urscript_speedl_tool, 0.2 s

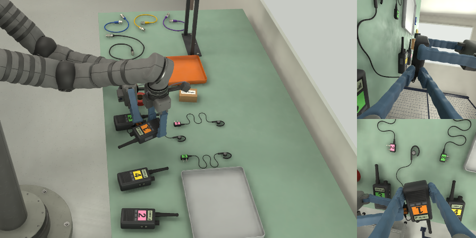R -12 1006 1060, 1 100 10, 48 8 -87, 54. L -79 1016 1085, 26 10 -96, -3 -99 -12, 8. Camera 1911, 4 68 74, 100 -6 0

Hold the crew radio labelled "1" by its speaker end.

speedl(in_tool([0.000, 0.000, 0.000, 0.00, 0.00, 0.00]), a=5) # right
rq_move(165) # right
speedl(in_tool([0.003, -0.003, 0.019, -0.05, 0.05, 0.03]), a=5) # left
rq_move(255) # left
